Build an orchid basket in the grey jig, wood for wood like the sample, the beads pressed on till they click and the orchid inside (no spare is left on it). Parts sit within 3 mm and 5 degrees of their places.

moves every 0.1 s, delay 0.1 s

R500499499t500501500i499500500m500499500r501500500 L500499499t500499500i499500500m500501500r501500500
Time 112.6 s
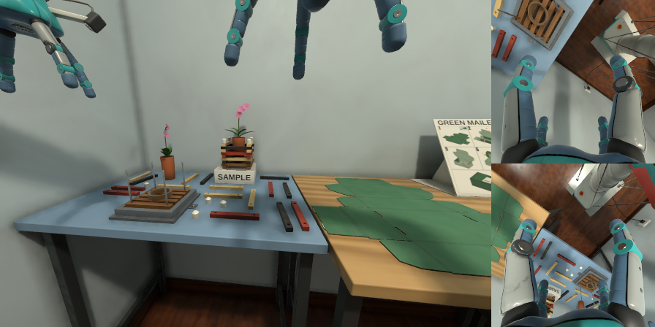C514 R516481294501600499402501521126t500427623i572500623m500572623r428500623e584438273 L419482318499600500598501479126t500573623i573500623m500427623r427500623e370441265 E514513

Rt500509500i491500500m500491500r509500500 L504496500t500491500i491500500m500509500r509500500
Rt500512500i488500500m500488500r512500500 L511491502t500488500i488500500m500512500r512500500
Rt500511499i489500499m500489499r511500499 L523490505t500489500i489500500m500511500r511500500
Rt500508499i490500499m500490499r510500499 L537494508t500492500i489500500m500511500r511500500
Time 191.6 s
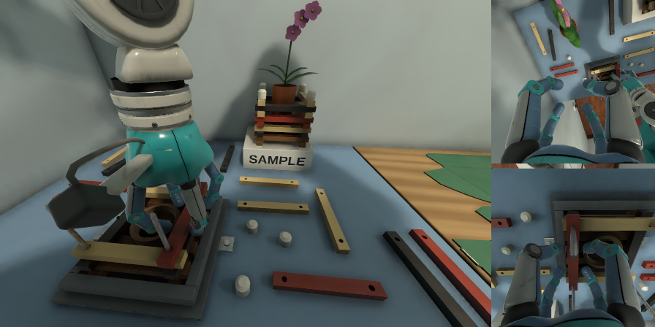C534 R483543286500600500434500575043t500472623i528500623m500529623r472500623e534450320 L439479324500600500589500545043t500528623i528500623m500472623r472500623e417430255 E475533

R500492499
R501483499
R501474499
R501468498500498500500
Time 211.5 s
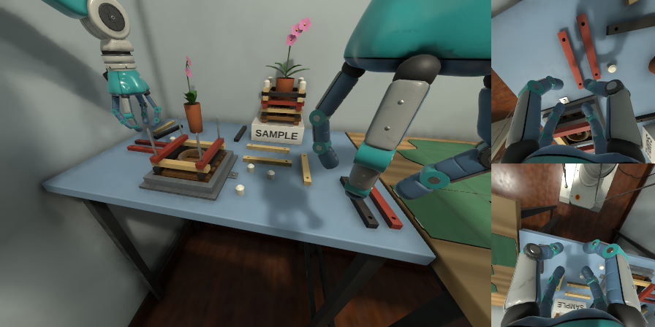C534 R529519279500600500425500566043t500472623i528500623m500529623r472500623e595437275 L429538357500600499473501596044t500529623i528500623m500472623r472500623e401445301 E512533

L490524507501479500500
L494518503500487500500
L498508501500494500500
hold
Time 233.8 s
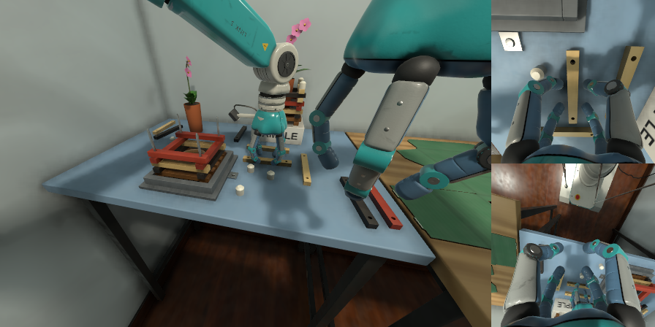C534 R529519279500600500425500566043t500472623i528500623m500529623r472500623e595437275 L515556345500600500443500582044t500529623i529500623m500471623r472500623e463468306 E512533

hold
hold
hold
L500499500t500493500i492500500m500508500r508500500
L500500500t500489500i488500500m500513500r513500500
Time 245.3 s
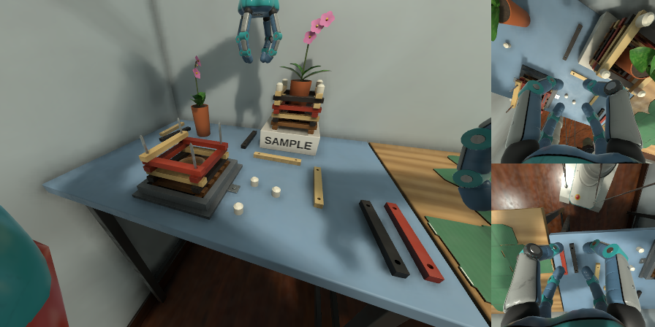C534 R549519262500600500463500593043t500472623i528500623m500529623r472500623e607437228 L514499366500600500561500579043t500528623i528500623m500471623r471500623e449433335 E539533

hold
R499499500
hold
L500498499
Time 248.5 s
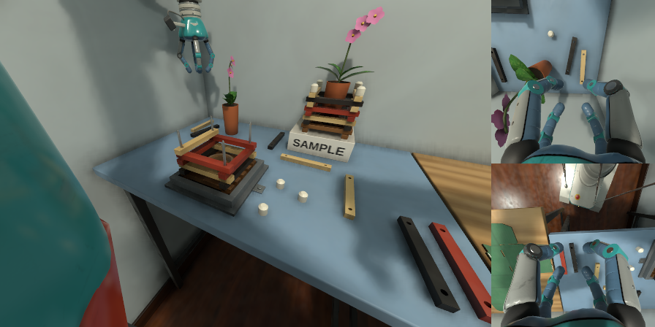C534 R553519257500600500472500596043t500472623i528500623m500529623r472500623e606437218 L460510406500600500407500464043t500528623i528500623m500471623r471500623e428441341 E545533

L492548510
L493547511
L494546510
L495544510
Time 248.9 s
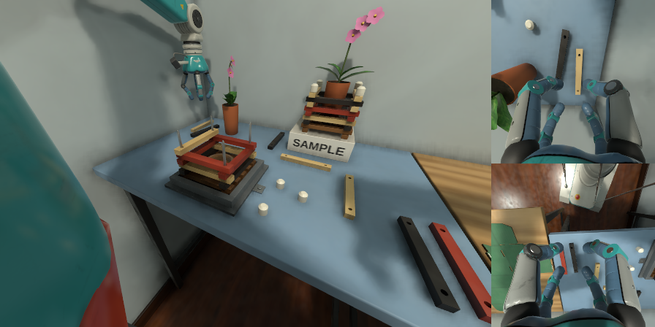C534 R553519257500600500472500596043t500472623i528500623m500529623r472500623e606437218 L456532411500600500406500465043t500528623i528500623m500471623r471500623e433452345 E545533

L496538508
L498527504
L499516502
hold
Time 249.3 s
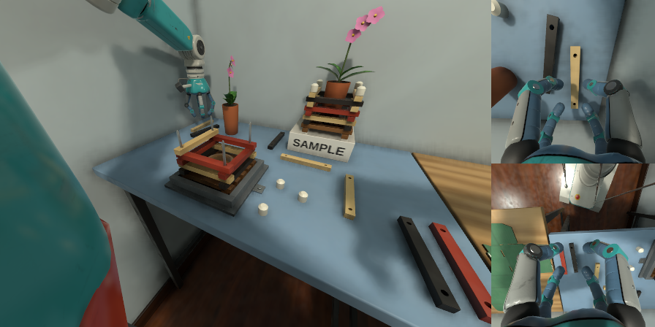C534 R553519257500600500472500596043t500472623i528500623m500529623r472500623e606437218 L455547413500600500406500465043t500528623i528500623m500471623r471500623e438466348 E545533

hold
hold
hold
L498507499
L496515498
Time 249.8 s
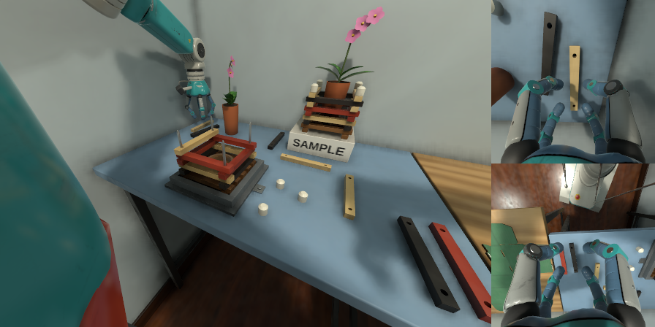C534 R553519257500600500472500596043t500472623i528500623m500529623r472500623e606437218 L455548414500600500406500465043t500528623i528500623m500471623r471500623e439467348 E545533

L497517498
L499513499
L500508500
L499504500
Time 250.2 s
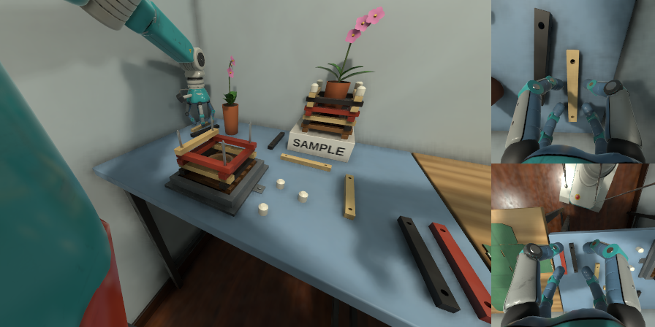C534 R553519257500600500472500596043t500472623i528500623m500529623r472500623e606437218 L454555413500600500406500465043t500528623i528500623m500471623r471500623e440472348 E545533

hold
hold
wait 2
L500499499t500495500i497500500m500504500r504500500
L500500499t500488500i489500500m500512500r512500500
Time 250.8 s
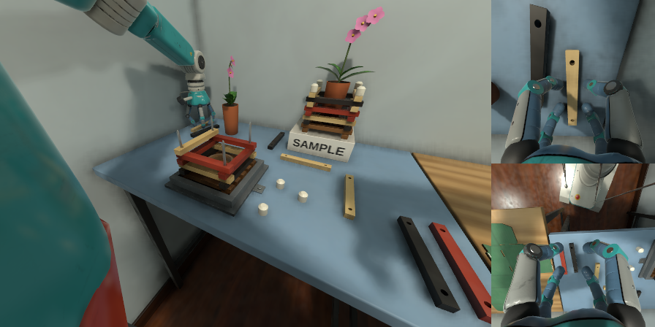C534 R553519257500600500472500596043t500472623i528500623m500529623r472500623e606437218 L454557413500600500406500465043t500528623i528500623m500471623r471500623e441474348 E545533

Lt500488500
Lt500494500i493500500m500505500r505500500
Lt500499500i498500500m500505500r505500500
Lt500494496i492500496m500509496r508500496
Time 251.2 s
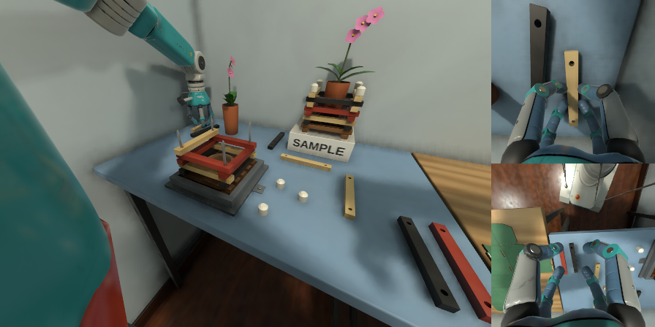C534 R553519257500600500472500596043t500472623i528500623m500529623r472500623e606437218 L454557413500600500406500465024t500518624i520500623m500480624r480500623e441474348 E545533

Lt500487493i484500491m500517491r517500491
Lt500483491i478500488m500522487r522500487
Lt500485492r520500489
L499493499
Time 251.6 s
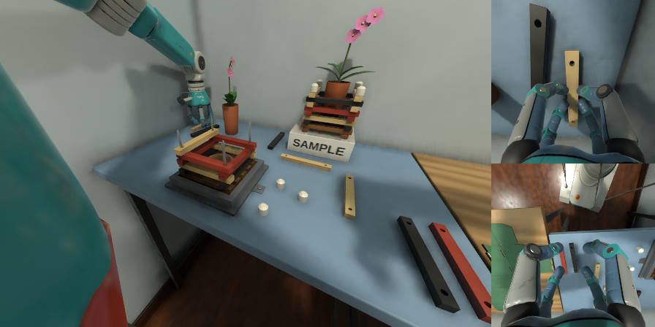C534 R553519257500600500472500596043t500472623i528500623m500529623r472500623e606437218 L454557413500600500406500465019t500516622i517500622m500483622r483500622e441474348 E545533

L499486499i481500490
L500470499
L501456498
L503448497
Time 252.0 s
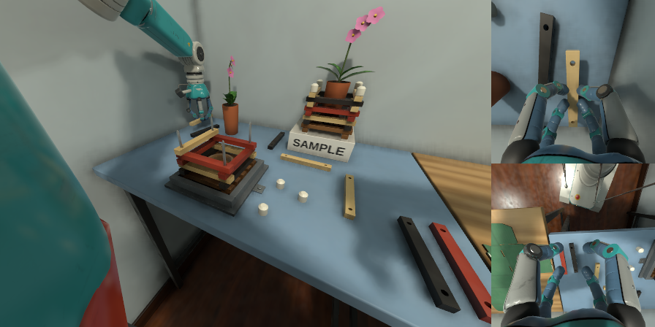C534 R553519257500600500472500596043t500472623i528500623m500529623r472500623e606437218 L454548413500600500406500465019t500516622i517500622m500483622r483500622e438468348 E545533

L504447496
L506446495
L508446494e497470495
L509446493
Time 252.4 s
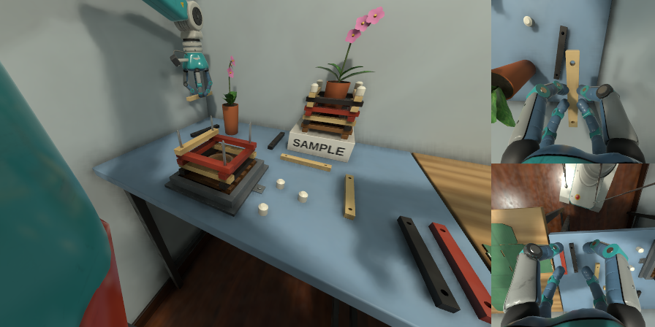C534 R553519257500600500472500596043t500472623i528500623m500529623r472500623e606437218 L457525412500600500406500465019t500516622i517500622m500483622r483500622e433453346 E545533

L511447492
L512447491
L515448488499501500500
L518452484499503500500
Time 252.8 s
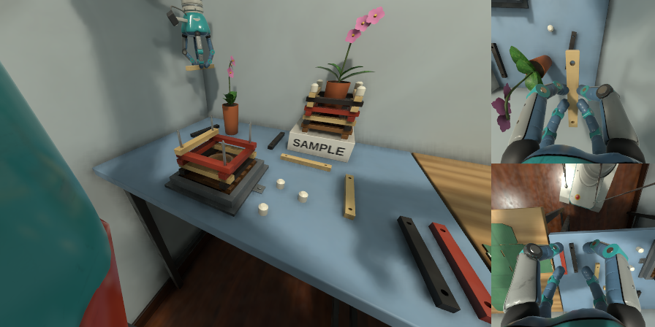C534 R553519257500600500472500596043t500472623i528500623m500529623r472500623e606437218 L462501409500600500406500465019t500516622i517500622m500483622r483500622e433442343 E545533

L521457479500507500500
L525468472500518500500
L528480466500530500500
L526495465500535500500e492491494
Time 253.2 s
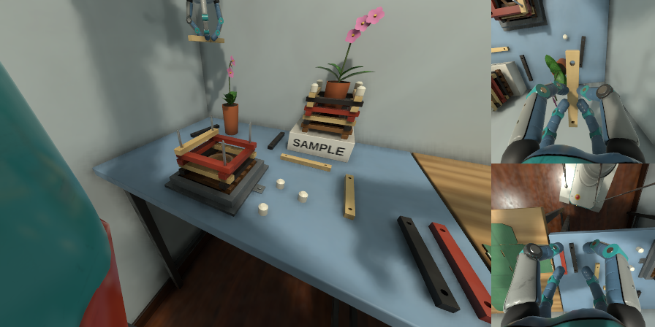C534 R553519257500600500472500596043t500472623i528500623m500529623r472500623e606437218 L473485399500600500401500485019t500516622i517500622m500483622r483500622e432433339 E545533

L523506466500536500500e493494496
L520511468500536500500
L518513469500536500500
L515514471500536500500
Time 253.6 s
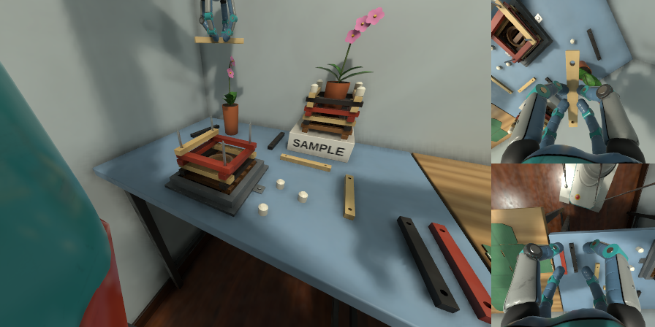C534 R553519257500600500472500596043t500472623i528500623m500529623r472500623e606437218 L484488384500600500408499539019t500516622i517500622m500483622r483500622e428431337 E545533

L514514472500536500500
L513514473500536500500
L513515472499536500500
L512515472499536499500
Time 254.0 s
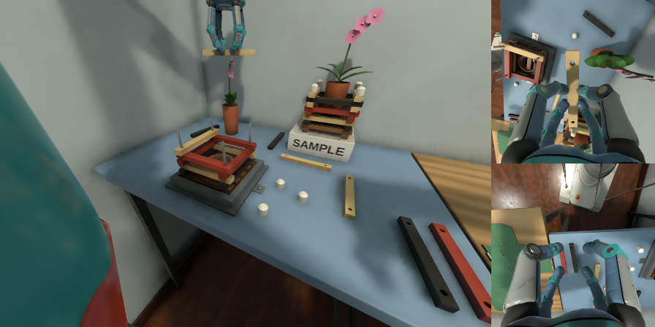C534 R553519257500600500472500596043t500472623i528500623m500529623r472500623e606437218 L490495372499600500443499582019t500516622i517500622m500483622r483500622e427432337 E545533

L511515473500535500500e502501501
L510514473500536500500e504499501
L510513472500536500500e504500501
L509514471500536499500
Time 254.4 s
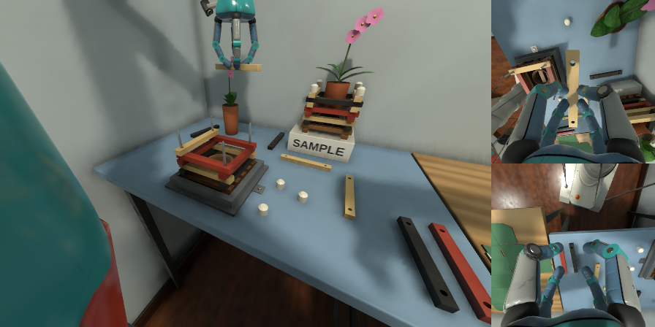C534 R553519257500600500472500596043t500472623i528500623m500529623r472500623e606437218 L496502360499600500495500600019t500516622i517500622m500483622r483500622e428433338 E545533

L508514470500536499500
L508514468500536500500i481501490r519501490
L507515467500536500500
L505515465500536500500
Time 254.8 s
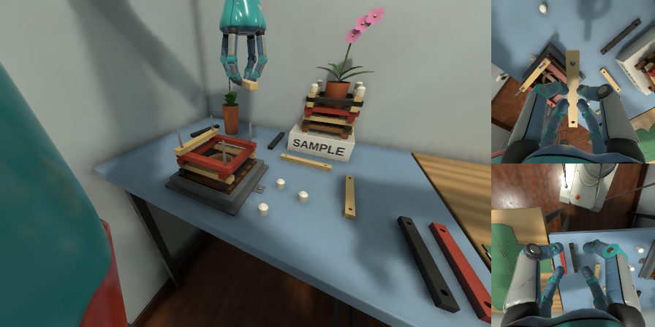C534 R553519257500600500472500596043t500472623i528500623m500529623r472500623e606437218 L500509346500600500549500587019t500516622i517500622m500483622r483500622e430434339 E545533

L501515463500535500500e508500502
L497515461500534500500e507501502
L493515462500531500500e505502502
L491514472500523500500
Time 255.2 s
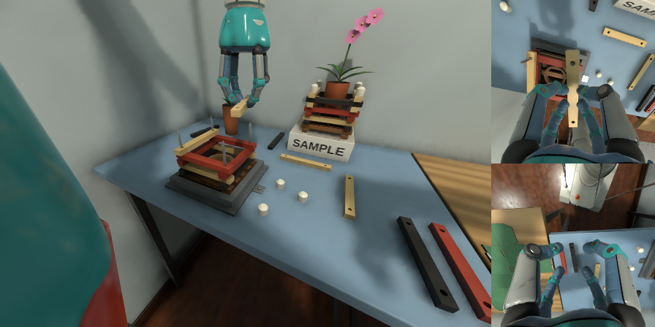C534 R553519257500600500472500596043t500472623i528500623m500529623r472500623e606437218 L500517330500600500587500550019t500516622i517500622m500483622r483500622e434435340 E545533

L492510484499514500500
L495505493499506500500
L498501498i481501490m501521488r519501490
Li481501490m501521488r519501490
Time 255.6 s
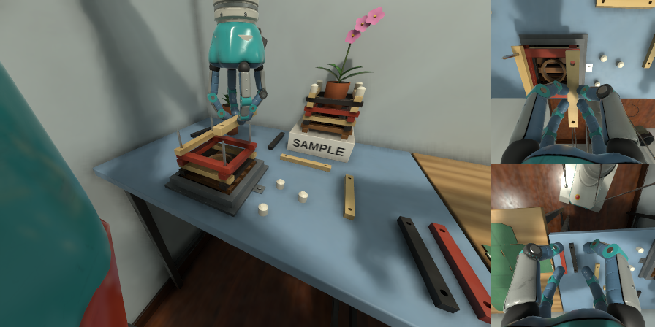C534 R553519257500600500472500596043t500472623i528500623m500529623r472500623e606437218 L498521323500600500595500533019t500516622i517500622m500483622r483500622e434437341 E545533

L499499500500500500500i481501490m501521488r519501490
Li481501490m501521488r519501490
Li481501490m501521488r519501490
L500501500i481501490m501521488r519501490
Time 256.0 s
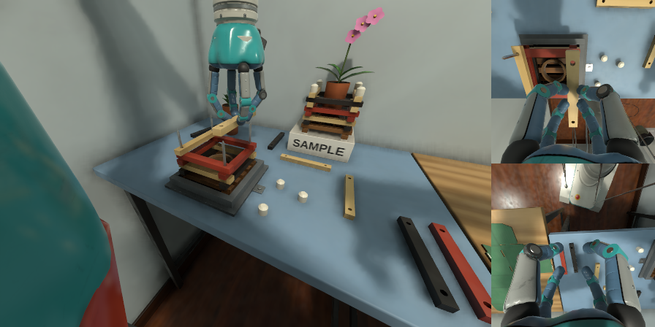C534 R553519257500600500472500596043t500472623i528500623m500529623r472500623e606437218 L498521324500600500595500533019t500516622i517500622m500483622r483500622e434437341 E545533

L500503500i481501490m501521488r519501490
L500504500i481501490m501521488r519501490
L500504500i481501490m501521488r519501490
L500504500i481501490m501521488r519502490
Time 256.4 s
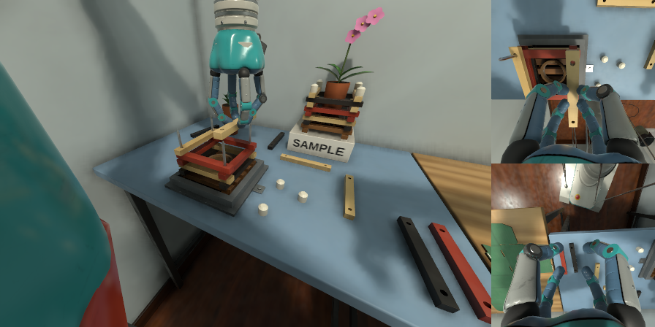C534 R553519257500600500472500596043t500472623i528500623m500529623r472500623e606437218 L498523324500600500595500533019t500516622i517500622m500483622r483500622e435437341 E545533

L500504499i481502490m501521488r519502490
L499504499i481502490m501521488r519502490
L499504500i481502490m501521488r518502490
L500504500i481502490m501521488r518502490
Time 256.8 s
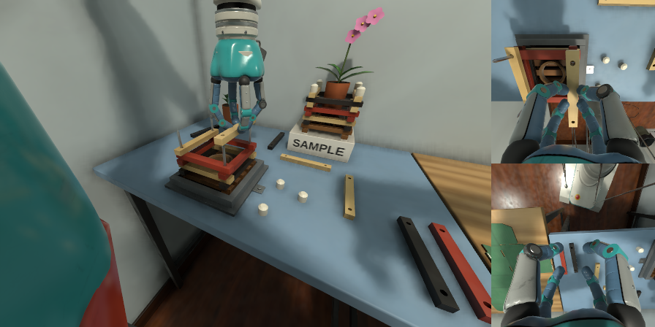C534 R553519257500600500472500596043t500472623i528500623m500529623r472500623e606437218 L498525324500600500595500533019t500516622i517500622m500483622r483500622e435439342 E545533

L500503499i481502490m501521488r518502490
Li481502490m501521488r519502490
Li481502490m501521488r518502490
Li481502490m501521488r518502490
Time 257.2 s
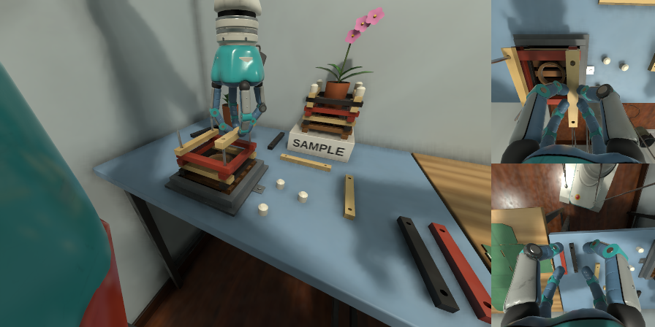C534 R553519257500600500472500596043t500472623i528500623m500529623r472500623e606437218 L498527324500600499595500533019t500516622i517500622m500483622r483500622e436439342 E545533

Li481502490m501521488r518502490
L499499500i481502490m501521488r518502490
L499501500501500500500i481502490m501521488r518502490
L499506500i481502490m501521488r518502490
L500512500i481502490m501521487r518502490
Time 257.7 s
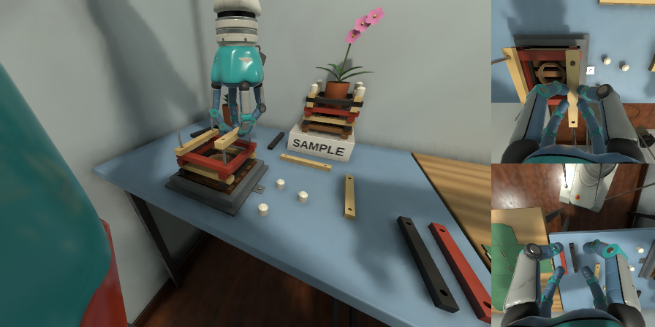C534 R553519257500600500472500596043t500472623i528500623m500529623r472500623e606437218 L498527324500600500595500533019t500516622i517500622m500483622r483500622e436439343 E545533

L500515500i481502490m501521487r518502490
L500516500i481502490m501521487r518502490
L500513500i481502490m501521488r518502490
L500508500i481502490m501521488r518502490
